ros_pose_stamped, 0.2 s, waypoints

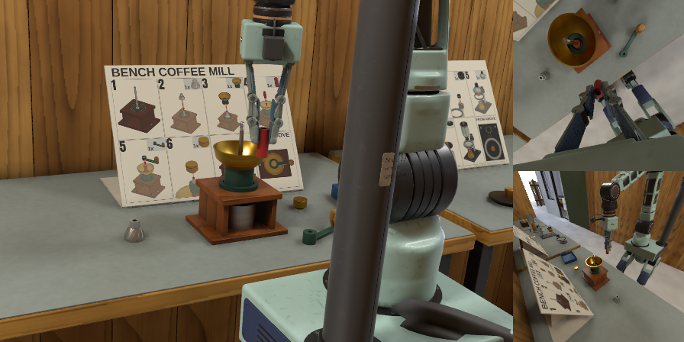R 408 -29 221, 0 0 -100, -39 -92 0, 18. Base. Camera -557 526 506, 83 -47 -31, -47 -88 7
pose: {position: {x: 0.4084, y: -0.0291, z: 0.2212}, orientation: {x: -0.980, y: 0.200, z: 0.001, w: 0.000}}
gripper: {position: 0.0177}
base: {forward: 0.0000, left: 0.0000, turn_left: 0.000}

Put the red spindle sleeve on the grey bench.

pose: {position: {x: 0.3868, y: -0.0259, z: 0.1742}, orientation: {x: -0.980, y: 0.200, z: 0.002, w: 0.000}}
gripper: {position: 0.0122}
base: {forward: 0.0001, left: 0.0002, turn_left: 0.000}
